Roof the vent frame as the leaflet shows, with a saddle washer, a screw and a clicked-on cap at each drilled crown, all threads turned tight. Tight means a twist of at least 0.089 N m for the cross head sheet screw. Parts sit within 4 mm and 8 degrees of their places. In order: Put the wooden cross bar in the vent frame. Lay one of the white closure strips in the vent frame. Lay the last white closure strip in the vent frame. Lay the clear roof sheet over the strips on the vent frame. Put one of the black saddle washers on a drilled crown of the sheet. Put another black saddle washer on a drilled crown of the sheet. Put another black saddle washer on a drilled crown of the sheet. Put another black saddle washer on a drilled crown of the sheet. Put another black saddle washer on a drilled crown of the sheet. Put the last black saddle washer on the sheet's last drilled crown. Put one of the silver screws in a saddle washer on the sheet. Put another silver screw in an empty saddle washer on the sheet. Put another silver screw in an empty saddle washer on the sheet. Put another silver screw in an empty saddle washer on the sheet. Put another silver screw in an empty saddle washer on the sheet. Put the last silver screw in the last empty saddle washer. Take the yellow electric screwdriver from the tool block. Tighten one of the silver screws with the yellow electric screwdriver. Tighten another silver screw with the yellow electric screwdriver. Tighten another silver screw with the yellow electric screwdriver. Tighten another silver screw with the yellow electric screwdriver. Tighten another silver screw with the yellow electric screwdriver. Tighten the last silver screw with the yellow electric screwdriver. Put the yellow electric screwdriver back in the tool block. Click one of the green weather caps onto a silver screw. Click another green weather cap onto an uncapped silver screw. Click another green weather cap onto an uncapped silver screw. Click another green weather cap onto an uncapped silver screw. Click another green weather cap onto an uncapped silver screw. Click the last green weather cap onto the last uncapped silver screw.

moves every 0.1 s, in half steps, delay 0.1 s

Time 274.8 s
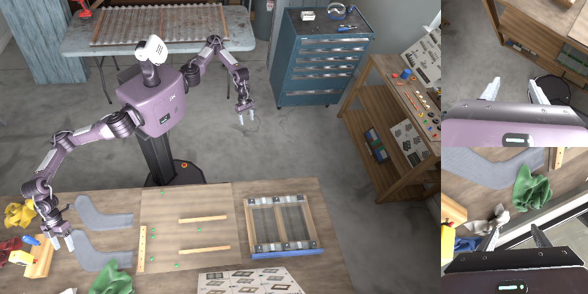C555 R340791321517579441593467482070e321751433 L546802511520593468414501450062e495728595

R462500500506530481500
R460498501506530481500
R459498503506532481500
R462498503508532480500
R462498503508530480500e496486502
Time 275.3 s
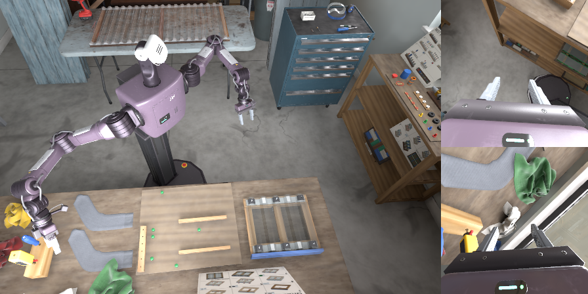C555 R330790321514580442576453454070e321751432 L546802510520593468414501450062e495728595

R461498504506530481500e496486502
R462498506506530481500
R465498506505530480500
R470498505505530480500
R476498505503528479500e494484503
